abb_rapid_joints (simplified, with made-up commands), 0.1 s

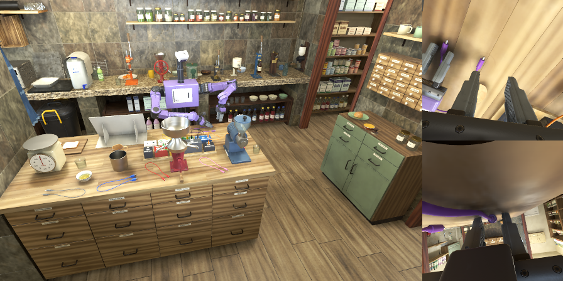R joints 71 11 84 98 58 31 -3, 390 230 18, 5 84 -55, -100 6 0, 28. L joints 124 62 59 104 -40 -98 -8, 499 284 136, 2 -12 -99, 96 27 -1, 38. Torso joints 761. Base. Camera 2385 -264 1128, -82 21 -53, 23 97 1
T_ROB_R: MoveAbsJ [71.2,11.4,84.2,98.0,58.2,30.9,-3.0], v10, fine, tool0;
T_ROB_R: g_MoveTo 27.9;
T_ROB_L: MoveAbsJ [124.2,61.7,59.4,103.6,-40.2,-97.7,-7.7], v10, fine, tool0;
T_ROB_L: g_MoveTo 38.0;
Set_torso [761.4];
Set_base [0.0,0.0,0.0];

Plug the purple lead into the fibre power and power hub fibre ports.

T_ROB_R: MoveAbsJ [70.9,11.2,84.2,97.8,57.4,30.9,-2.4], v20, fine, tool0;
T_ROB_L: MoveAbsJ [124.2,61.7,59.5,103.5,-40.2,-97.7,-7.8], v10, fine, tool0;
